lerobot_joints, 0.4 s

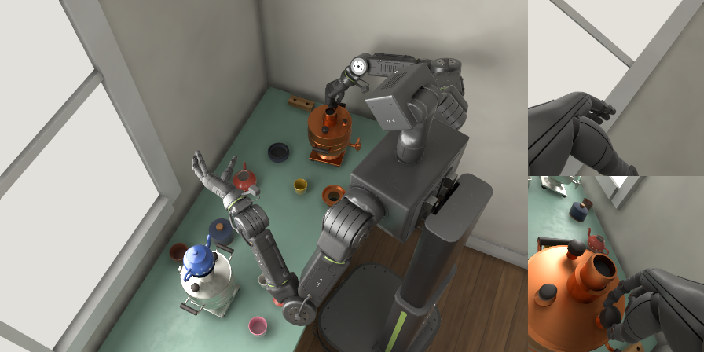R joints 35 59 -50 81 96 -48 -51, 517 -327 234, 1 2 -100, 62 79 2, 6, tips 2 24 104, 23 50 105, 5 37 59, -8 33 53, -18 33 48. L joints 0 29 28 144 46 -46 81, 454 277 639, 68 -73 2, -70 -65 -30, 81, tips 13 10 103, 18 -89 104, 3 -90 105, -11 -90 102, -24 -88 86. Torso joints 922. Base. Camera -231 704 1748, 41 -35 -84, -74 -66 -9
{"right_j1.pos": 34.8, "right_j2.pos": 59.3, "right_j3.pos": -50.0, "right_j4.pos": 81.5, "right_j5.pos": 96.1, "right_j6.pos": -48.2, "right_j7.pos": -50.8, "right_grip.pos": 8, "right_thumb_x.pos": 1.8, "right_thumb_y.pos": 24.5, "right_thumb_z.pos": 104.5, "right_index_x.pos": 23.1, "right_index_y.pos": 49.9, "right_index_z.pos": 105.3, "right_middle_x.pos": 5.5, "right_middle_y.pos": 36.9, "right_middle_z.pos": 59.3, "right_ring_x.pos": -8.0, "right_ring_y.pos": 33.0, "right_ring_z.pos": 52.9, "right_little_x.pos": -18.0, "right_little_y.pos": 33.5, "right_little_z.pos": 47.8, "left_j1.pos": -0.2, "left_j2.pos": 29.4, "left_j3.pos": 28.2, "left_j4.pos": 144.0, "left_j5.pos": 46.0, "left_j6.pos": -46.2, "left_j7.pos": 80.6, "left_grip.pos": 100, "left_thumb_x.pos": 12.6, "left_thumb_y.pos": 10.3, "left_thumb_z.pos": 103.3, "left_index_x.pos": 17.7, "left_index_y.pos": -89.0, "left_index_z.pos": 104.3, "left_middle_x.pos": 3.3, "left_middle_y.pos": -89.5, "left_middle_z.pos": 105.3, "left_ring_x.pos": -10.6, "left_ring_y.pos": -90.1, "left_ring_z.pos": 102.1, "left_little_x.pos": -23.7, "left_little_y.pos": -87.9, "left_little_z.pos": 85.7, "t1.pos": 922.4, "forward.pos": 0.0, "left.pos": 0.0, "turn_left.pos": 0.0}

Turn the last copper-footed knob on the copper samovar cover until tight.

{"right_j1.pos": 34.8, "right_j2.pos": 59.3, "right_j3.pos": -50.0, "right_j4.pos": 81.5, "right_j5.pos": 96.1, "right_j6.pos": -48.1, "right_j7.pos": -50.8, "right_grip.pos": 0, "right_thumb_x.pos": 16.0, "right_thumb_y.pos": 38.7, "right_thumb_z.pos": 99.3, "right_index_x.pos": 15.6, "right_index_y.pos": 38.5, "right_index_z.pos": 99.4, "right_middle_x.pos": 5.5, "right_middle_y.pos": 36.9, "right_middle_z.pos": 59.4, "right_ring_x.pos": -8.1, "right_ring_y.pos": 33.0, "right_ring_z.pos": 52.1, "right_little_x.pos": -17.8, "right_little_y.pos": 33.5, "right_little_z.pos": 47.9, "left_j1.pos": -0.2, "left_j2.pos": 29.4, "left_j3.pos": 28.2, "left_j4.pos": 144.1, "left_j5.pos": 46.0, "left_j6.pos": -46.3, "left_j7.pos": 80.6, "left_grip.pos": 100, "left_thumb_x.pos": 12.6, "left_thumb_y.pos": 10.3, "left_thumb_z.pos": 103.3, "left_index_x.pos": 17.8, "left_index_y.pos": -89.0, "left_index_z.pos": 104.3, "left_middle_x.pos": 3.3, "left_middle_y.pos": -89.5, "left_middle_z.pos": 105.3, "left_ring_x.pos": -10.6, "left_ring_y.pos": -90.1, "left_ring_z.pos": 102.1, "left_little_x.pos": -23.7, "left_little_y.pos": -87.9, "left_little_z.pos": 85.7, "t1.pos": 922.4, "forward.pos": -0.1, "left.pos": 0.1, "turn_left.pos": 0.0}
